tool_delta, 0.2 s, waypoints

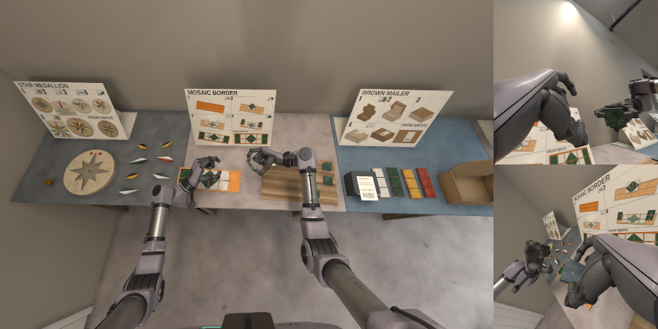R 18 679 265, -81 33 -49, -47 14 87, 26, tips 15 19 109, 23 74 110, 5 45 63, -12 43 57, -28 40 51. L -106 662 263, 90 20 38, 2 87 -50, 32, tips 15 -14 110, 24 -78 111, 5 -43 74, -11 -40 66, -27 -38 60. Base. Head -2 68. Camera 881, 0 93 37, 100 0 0

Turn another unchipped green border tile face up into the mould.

R517508501494515511485t502512497i499489496m500500500r500500500l500500501 L517485522510513507499t500500500i500500500m500500500r500500500l500500500
